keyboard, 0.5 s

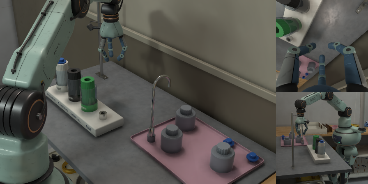R -100 619 1404, 1 100 -2, 73 1 69, 38, tips 0 -27 147, 24 14 147, -24 14 147. Base. Camera 1647, 0 49 87, 100 0 0

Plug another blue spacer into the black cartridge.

> d112 f15 s28 x1
